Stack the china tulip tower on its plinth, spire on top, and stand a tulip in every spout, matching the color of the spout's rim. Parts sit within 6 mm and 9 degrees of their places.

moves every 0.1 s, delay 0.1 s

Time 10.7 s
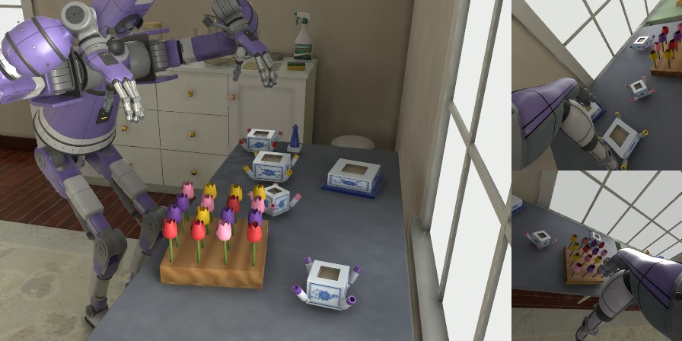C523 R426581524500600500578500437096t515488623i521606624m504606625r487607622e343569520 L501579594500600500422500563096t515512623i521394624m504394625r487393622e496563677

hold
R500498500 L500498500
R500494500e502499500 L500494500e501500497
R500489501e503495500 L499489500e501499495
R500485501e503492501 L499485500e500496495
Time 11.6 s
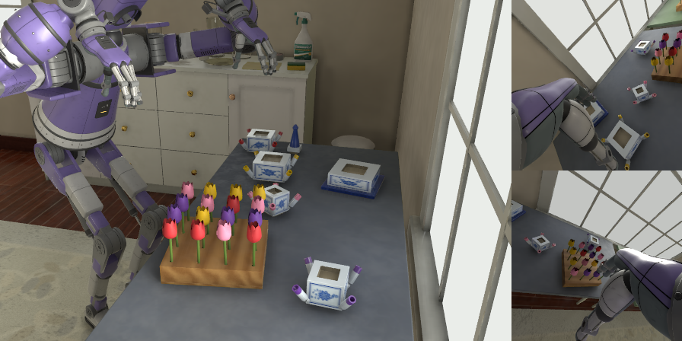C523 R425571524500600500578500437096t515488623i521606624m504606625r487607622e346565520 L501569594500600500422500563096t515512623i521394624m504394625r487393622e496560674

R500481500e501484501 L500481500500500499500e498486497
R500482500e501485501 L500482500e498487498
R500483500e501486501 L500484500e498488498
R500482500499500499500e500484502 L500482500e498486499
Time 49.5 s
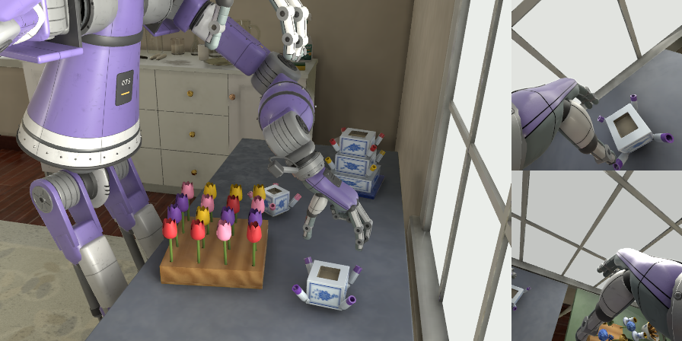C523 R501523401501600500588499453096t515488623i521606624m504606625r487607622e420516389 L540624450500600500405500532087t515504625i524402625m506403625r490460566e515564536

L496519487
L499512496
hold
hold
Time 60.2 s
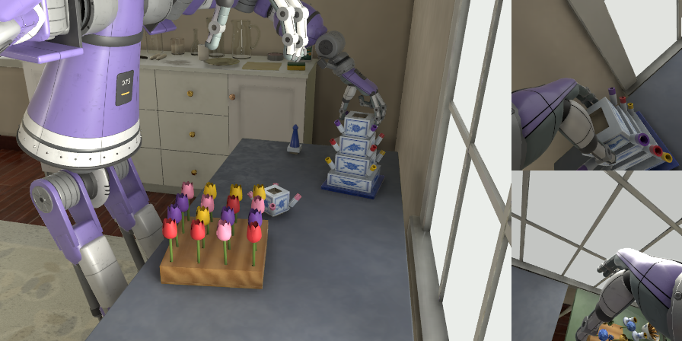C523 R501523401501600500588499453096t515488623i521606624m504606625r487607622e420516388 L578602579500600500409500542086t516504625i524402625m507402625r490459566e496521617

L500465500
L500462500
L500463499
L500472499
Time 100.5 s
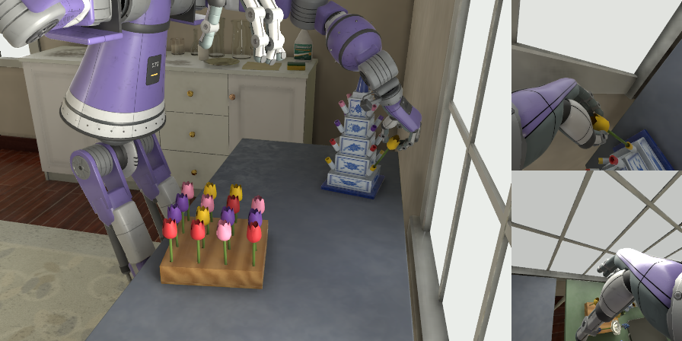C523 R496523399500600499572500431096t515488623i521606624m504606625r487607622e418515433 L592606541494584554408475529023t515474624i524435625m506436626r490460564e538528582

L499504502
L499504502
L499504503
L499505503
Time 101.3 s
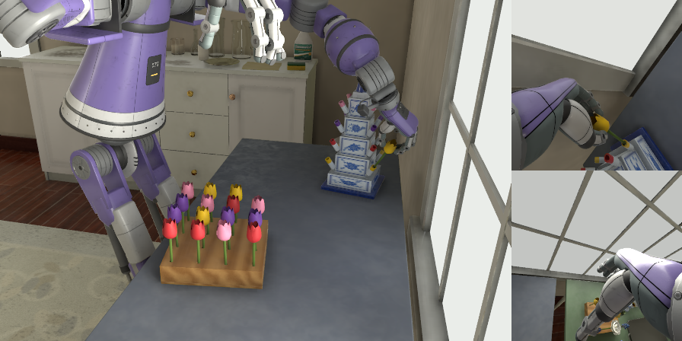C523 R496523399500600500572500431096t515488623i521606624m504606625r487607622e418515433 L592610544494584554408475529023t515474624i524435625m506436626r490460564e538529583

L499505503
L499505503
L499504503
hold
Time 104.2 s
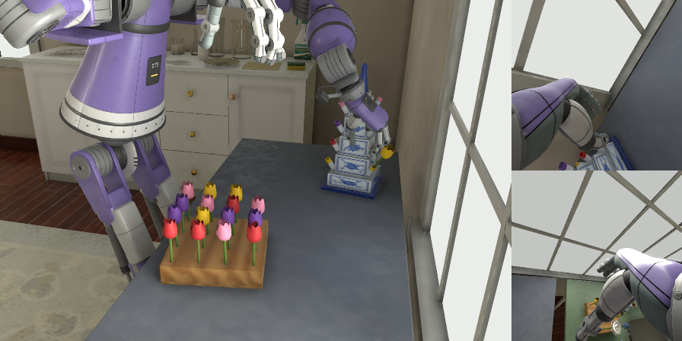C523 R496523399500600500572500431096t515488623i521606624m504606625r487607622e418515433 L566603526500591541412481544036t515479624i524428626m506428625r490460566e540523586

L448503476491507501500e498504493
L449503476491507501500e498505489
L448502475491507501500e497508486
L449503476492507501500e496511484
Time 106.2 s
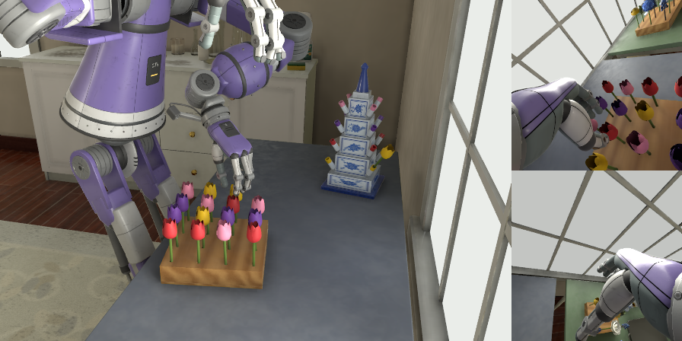C523 R496523399500600499572499431096t515488623i521606624m504606625r487607622e418515433 L490613489505600495435507575036t515479624i524428626m506428625r490460566e526544558

L501520500
L501518500
L501513500
L500507500
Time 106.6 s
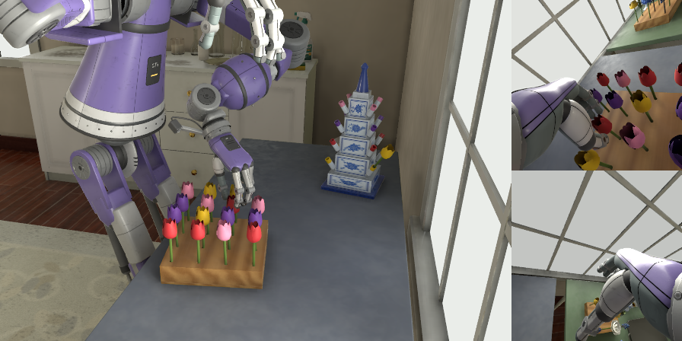C523 R496523399500600499572500431096t515488623i521606624m504606625r487607622e418515433 L490621489505600495435507575036t515479624i524428626m506428625r490460566e524548559

hold
hold
Lt500498500i500504500m500503500
Lt500492500i500506500m500505500
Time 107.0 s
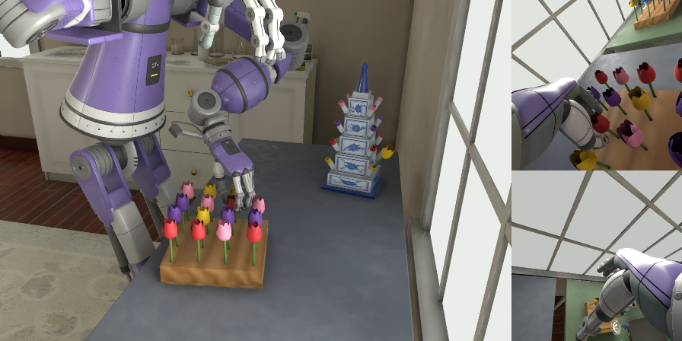C523 R496523399500600499572500431096t515488623i521606624m504606625r487607622e418515433 L490622489505600495435507575036t515479624i524428626m506428625r490460566e524550559

Lt500490500i500507500m500505500
Lt500496500i500507500m500505500
Lt500501500i500502500m500505500
Lt500499500i499503499m500501500
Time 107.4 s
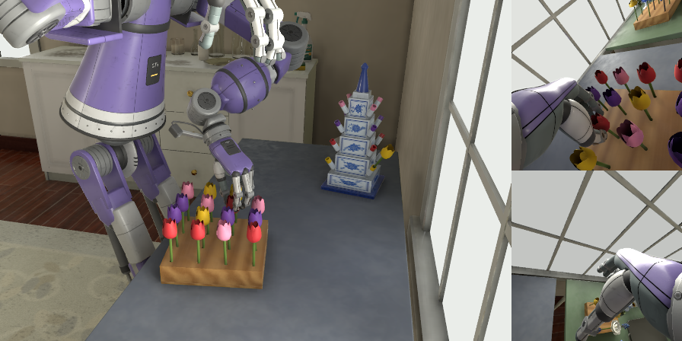C523 R496523399500600499572500431096t515488623i521606624m504606625r487607622e418515433 L490622489505600495435507575024t515473624i524434626m506434626r490460566e524550559

Lr500500499
Lt501496499i500502499r500500498
hold
hold
L500499500t501498500
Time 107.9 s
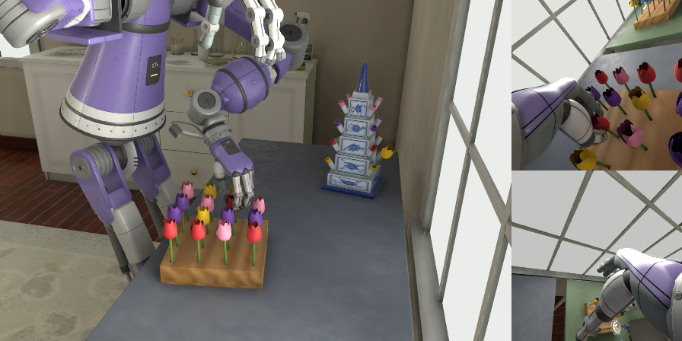C523 R496523399500600499572500431096t515488623i521606624m504606625r487607622e418515433 L490622489505600495435507575023t515472624i524435626m506434626r490460564e524550559

L500493500
L500486500
L500478499
L500474499
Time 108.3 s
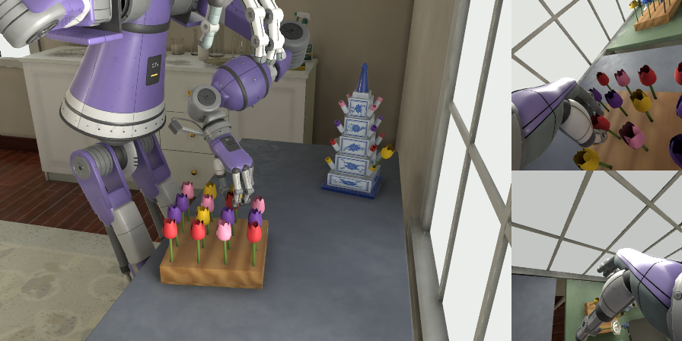C523 R496523399500600500572500431096t515488623i521606624m504606625r487607622e418515433 L490619489505600495435507575023t515472624i524435625m506434626r490460564e524548559

L500477500
L500484500
L500492500
hold
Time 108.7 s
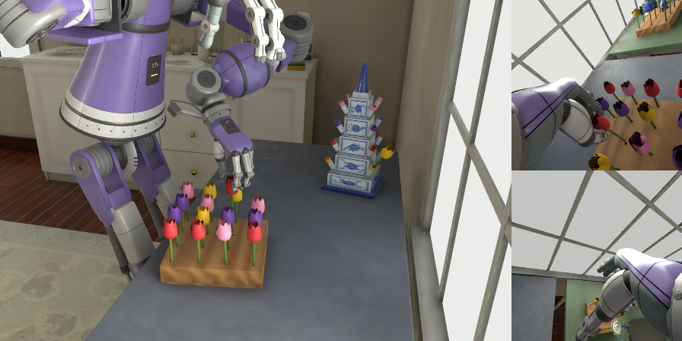C523 R496523399500600500572500431096t515488623i521606624m504606625r487607622e418515433 L490610489505600495435507575023t515472624i524435625m506434626r490460564e526544559

hold
L500500500
L500499500
L503493501501499501500e503492500
L508486504
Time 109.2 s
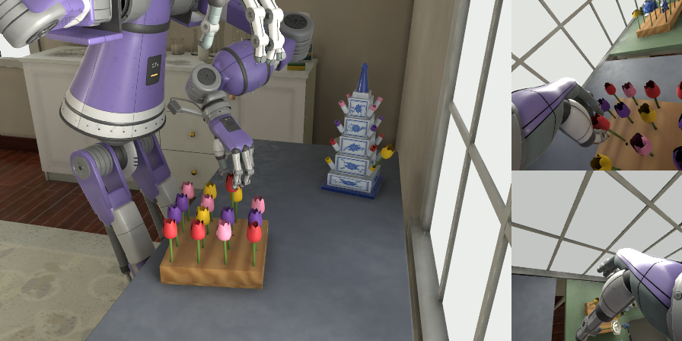C523 R496523399500600500572500431096t515488623i521606624m504606625r487607622e418515433 L490609489505600495435507575022t515472624i524435625m506434626r490460564e526544559

L520485509503498501500
L534487515506497501500
L543489519508496501500e517479526
L546488521509496501500e516477527
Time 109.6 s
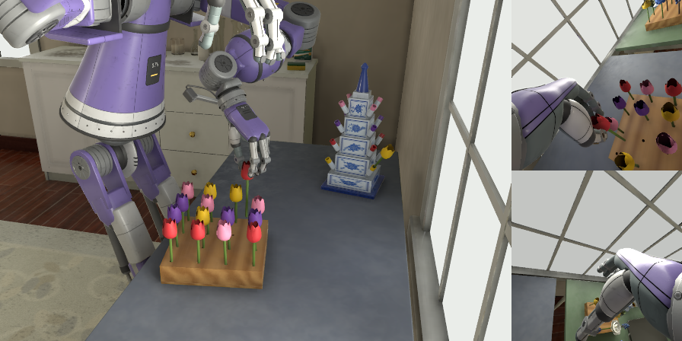C523 R496523399500600500572500431096t515488623i521606624m504606625r487607622e418515433 L501603493503600501432501573022t515472624i524435625m506434626r490460564e531538565

L547488522509496501500e514478528
L548488522509495501500e511479528
L549488521509495501500e509480526
L549489521509495502500e507482524
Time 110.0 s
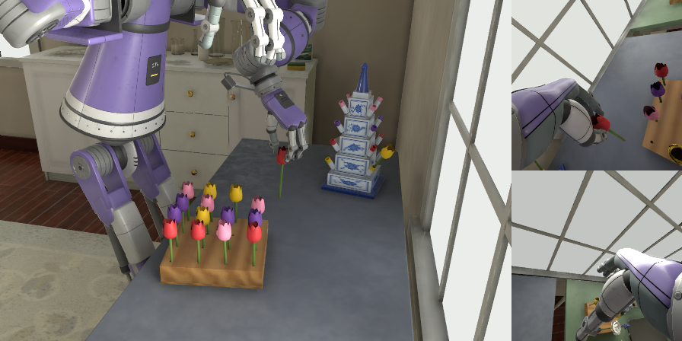C523 R496523399500600499572499431096t515488623i521606624m504606625r487607622e418515433 L521598503501599514427491568022t515472624i524435625m506434626r490460564e537529576

L547490522509495502500e505485521
L548488521508496501500e504485518
L549488522509496501500e503486515
L548489522509495501500e502489512
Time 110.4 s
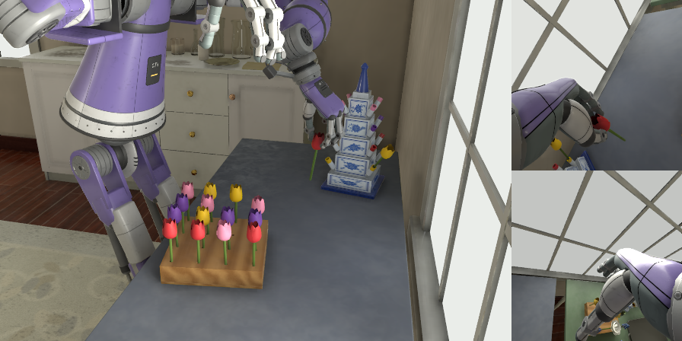C523 R496523399500600500572500431096t515488623i521606624m504606625r487607622e418515433 L542593512497596527423481561022t515472624i524435625m506434626r490460564e540521586

L548488521509495501500e500490508
L548489521509495501500e500492505
L548489521509496501500e500493501
L548490522509496501500e500495498
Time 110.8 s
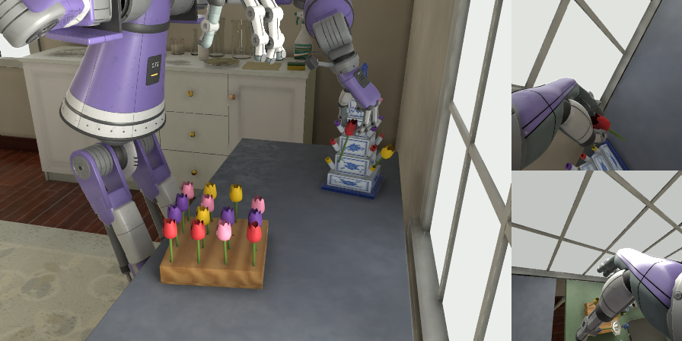C523 R496523399500600499572499431096t515488623i521606624m504606625r487607622e418515433 L562588522493592539420472553022t515472624i524435625m506434626r490460564e540517589

L549488522508496501500e499495494
L548490522508495501500
L545493523508496500500
L539499524508496500500
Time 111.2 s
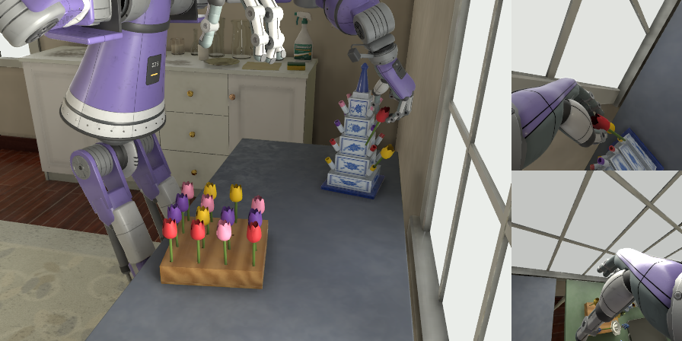C523 R496523399500600499572499431096t515488623i521606624m504606625r487607622e418515433 L583583532488586549417464543022t515472624i524435625m506434626r490460564e540516587

L526507522506497500500
L511515519503499500500
L501516513
L498512509
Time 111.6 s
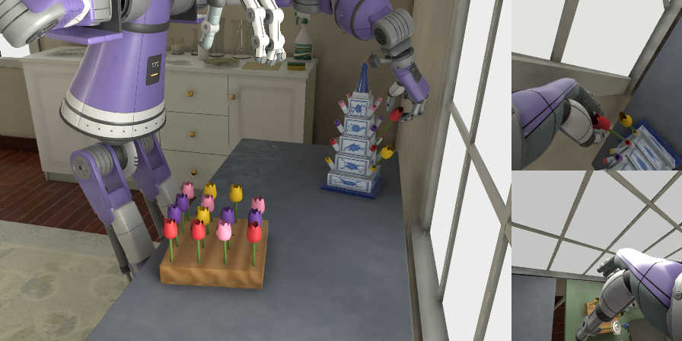C523 R496523399500600500572500431096t515488623i521606624m504606625r487607622e418515433 L592587540486583555416461538022t515472624i524435625m506434626r490460564e539519585

L498506504
L499503501
hold
hold
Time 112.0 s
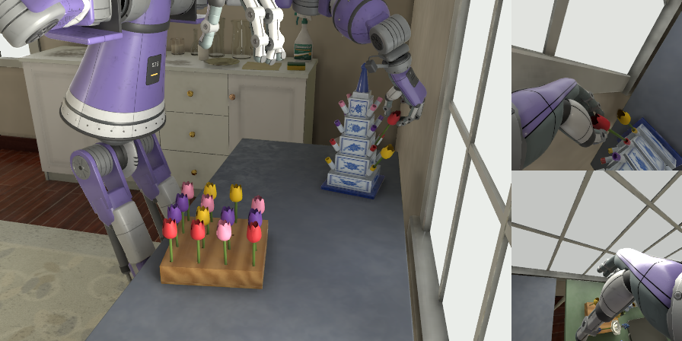C523 R496523399500600500572500431096t515488623i521606624m504606625r487607622e418515433 L591589542487583555416461538022t515472624i524435625m506434626r490460564e540520587

hold
L500501501
L500503503
L500505504
L500505503
L500504502
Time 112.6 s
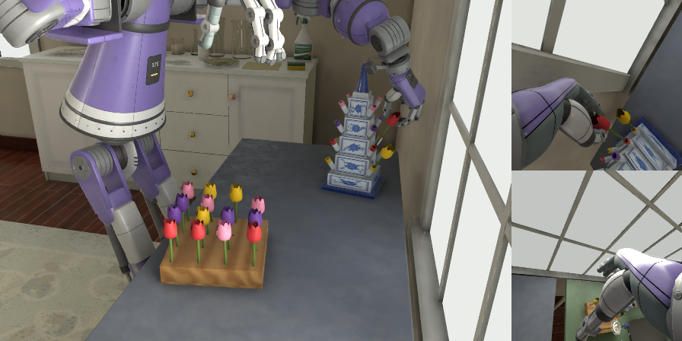C523 R496523399500600500572500431096t515488623i521606624m504606625r487607622e418515433 L591591543486583555416461538022t515472624i524435625m506434626r490460564e540521588

L500503502
L500502502
L499502502
L499503502
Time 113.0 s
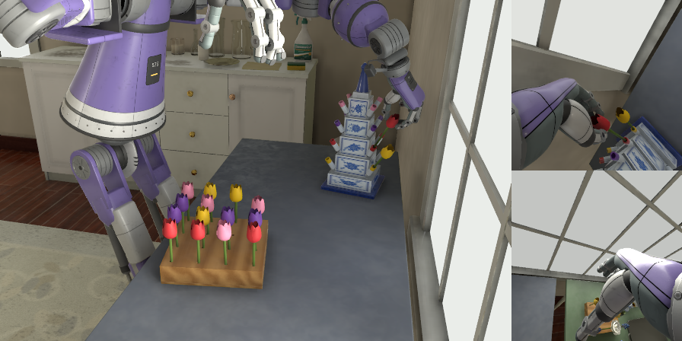C523 R496523399500600500572500431096t515488623i521606624m504606625r487607622e418515433 L591592544486583555416461538022t515472624i524435625m506434626r490460564e540521589

L499504502
L499504502
L499505503
L499505503e501498502
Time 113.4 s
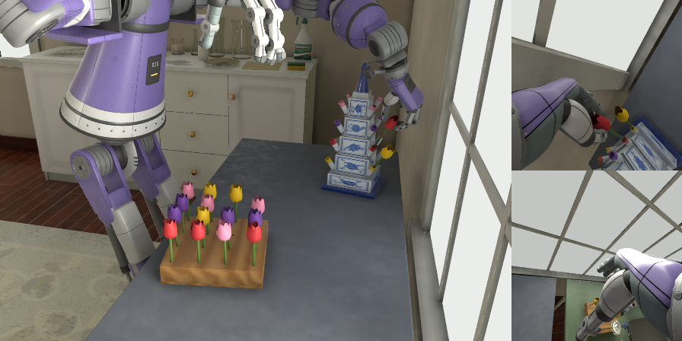C523 R496523399500600500572500431096t515488623i521606624m504606625r487607622e418515433 L591594545487583555416461538022t515472624i524435625m506434626r490460564e540522590

L499505503
L499504503
L499503503
L499505504
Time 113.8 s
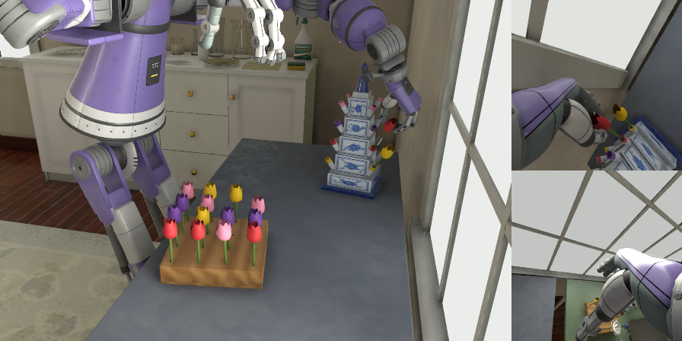C523 R496523399500600500572500431096t515488623i521606624m504606625r487607622e418515433 L591596546487583555416461538022t515472624i524435625m506434626r490460564e540522591

L499505503
L499505503
L499504502
hold
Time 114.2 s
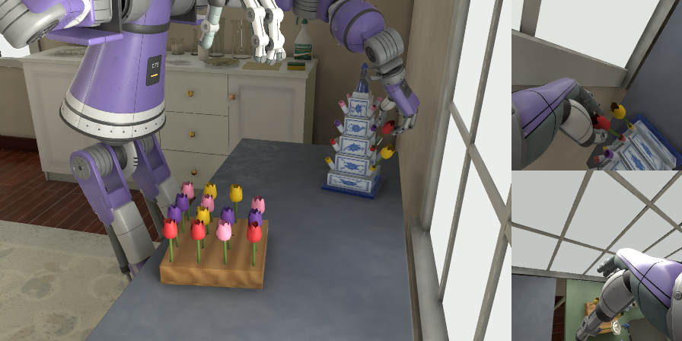C523 R496523399500600499572500431096t515488623i521606624m504606625r487607622e418515433 L590598547486583554416461538022t515472624i524435625m506434626r490460564e540523592

hold
hold
L500500501t500499500i500501500
Lt501500500i500501500
Lt500501500i500499500m500499500
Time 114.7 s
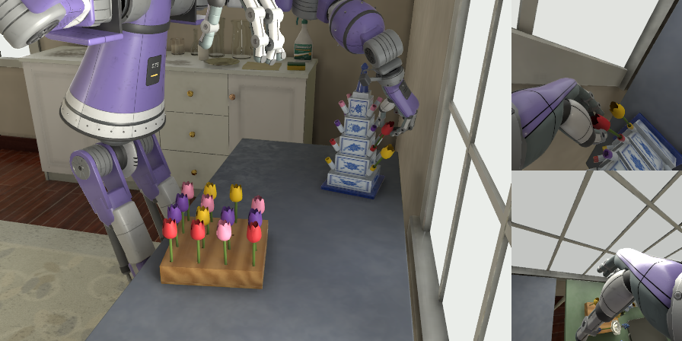C523 R496523399500600500572500431096t515488623i521606624m504606625r487607622e418515433 L590598548486583555416461538022t515472624i524435625m506434626r490460564e540523592

Lt500502500i500498500m500498500
Lt500503500i500497500m500497500
Lt500503500i500497500m500496500
Lt500506500i500494500m500494500r500500501
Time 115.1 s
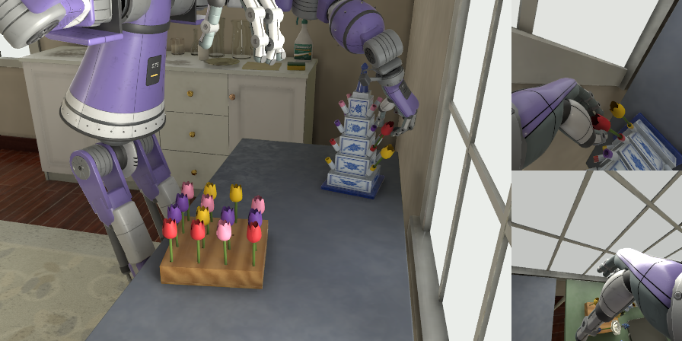C523 R496523399500600499572500431096t515488623i521606624m504606625r487607622e418515433 L590598548486583555416461538026t515474625i524433625m506432626r490460564e540523592

hold
L500501500t500503500r500500502
hold
hold
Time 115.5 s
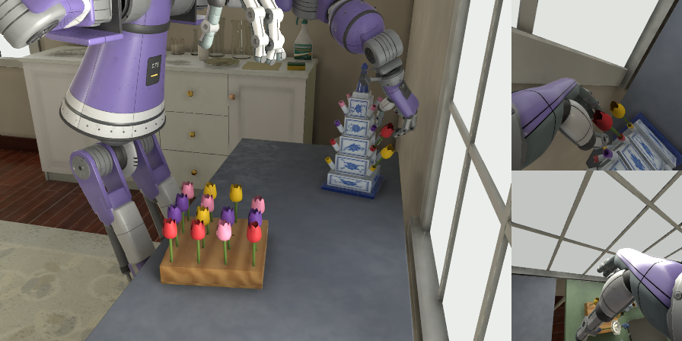C523 R496523399500600499572500431096t515488623i521606624m504606625r487607622e418515433 L590598548486583555416461538037t515479625i524428626m506427626r490460565e540523592

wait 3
L500496498
L502490493
L500481486499502500500
L494475478498504501500
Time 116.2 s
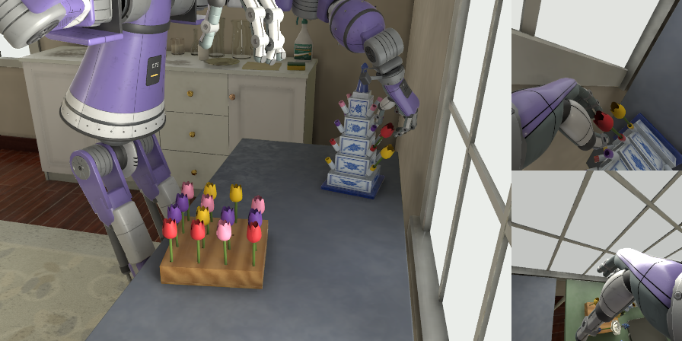C523 R496523399500600499572500431096t515488623i521606624m504606625r487607622e418515433 L590597547486583555416461538037t515479625i524427626m506427626r490460566e540522591

L483479477497508502500
L470492481495514503500
L462502486493517504500e500495521
L459506488493517505500
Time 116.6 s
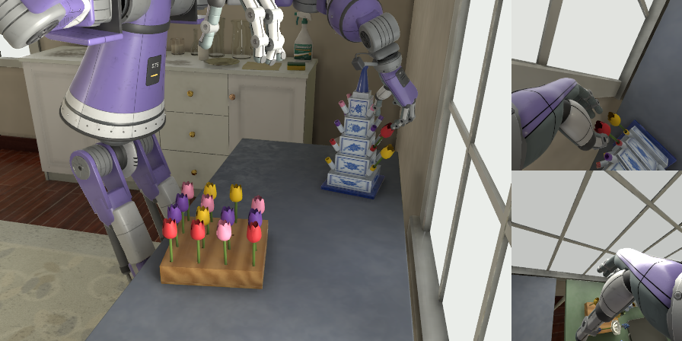C523 R496523399500600500572500431096t515488623i521606624m504606625r487607622e418515433 L583589538491585552422461550037t515479625i524427626m506427626r490460566e540519592

L460507489493517505500
L462508489493517505500
L463506489493517504500
L464506489493517504500
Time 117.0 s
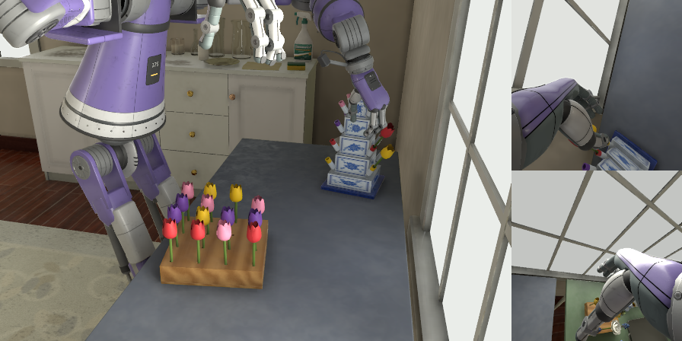C523 R496523399500600500572500431096t515488623i521606624m504606625r487607622e418515433 L567592533498590545441463572037t515479625i524427626m506427626r490460566e540519600

L463506489493517505500
L465506490493516505500e499503508
L466506490493517504500
L466506490493517504500
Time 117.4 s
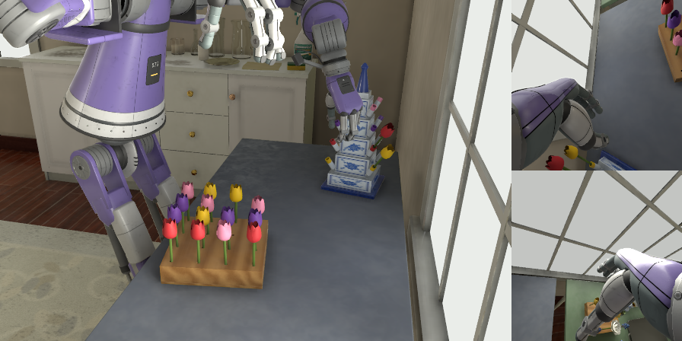C523 R496523399500600500572500431096t515488623i521606624m504606625r487607622e418515433 L551595528503594535463468587037t515479625i524427626m506427626r490460566e540521605

L466506490493517505500
L467505490494517505500
L466506490493518505500
L466506490493517504500
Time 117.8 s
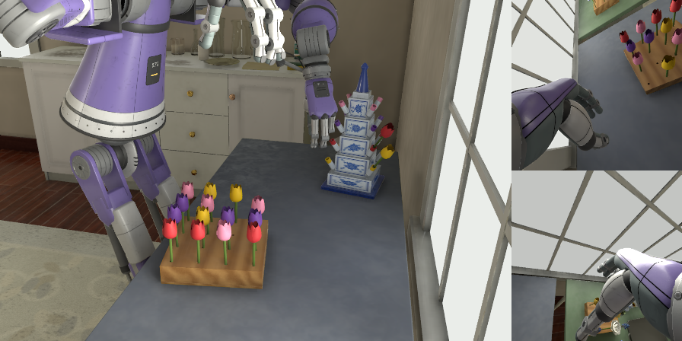C523 R496523399500600500572500431096t515488623i521606624m504606625r487607622e418515433 L537597524504597525488476596037t515479625i524427626m506427626r490460566e539524607

L467506491493516504500
L466506490493517504500e500506496
L466506490493517504500
L466506490493517504500
